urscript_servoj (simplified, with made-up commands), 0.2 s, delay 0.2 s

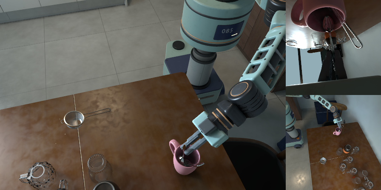R joints 1 89 -77 51 -140 -32 -131, 748 -497 152, 21 -81 -54, 97 25 0, 7. Torso joints 119. Camera 977 -666 772, -58 16 -80, 26 96 0
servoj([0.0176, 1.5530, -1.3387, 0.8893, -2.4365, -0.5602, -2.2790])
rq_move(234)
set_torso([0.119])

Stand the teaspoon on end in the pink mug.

servoj([0.0278, 1.6272, -1.3533, 0.8579, -2.4303, -0.5358, -2.2123])
rq_move(255)
